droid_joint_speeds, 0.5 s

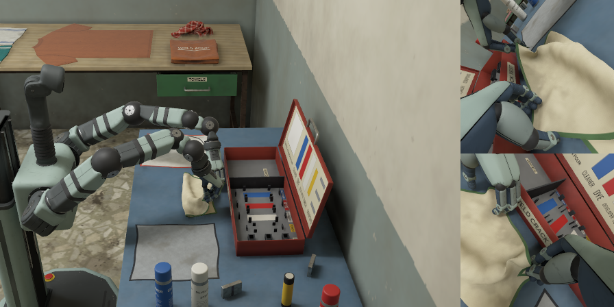R joints 137 5 42 58 57 -47 -38, 595 -113 60, -26 0 -96, 96 13 -26, 0, tips 12 38 104, 19 46 107, 4 34 103, -11 38 102. L joints 121 7 46 47 21 -64 -82, 622 36 19, 0 0 -100, -21 98 0, 49, tips 12 -9 104, 17 -70 105, 4 -71 106, -11 -71 102. Torso joints 455. Base. Camera 528 -1606 1132, 8 85 -52, 100 -8 3

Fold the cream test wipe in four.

[0.00, 0.00, 0.00, 0.00, 0.00, 0.00, 0.00, 1.00, 0.000, 0.000, 0.000, 0.000, 0.000, 0.000, 0.000, 0.000, 0.000, 0.000, 0.000, 0.000, 0.00, 0.01, 0.00, 0.02, 0.00, 0.02, 0.00, 0.39, 0.000, 0.000, 0.000, 0.000, 0.000, 0.000, 0.000, 0.000, 0.000, 0.000, 0.000, 0.000, 0.000, 0.000, 0.000, 0.000]
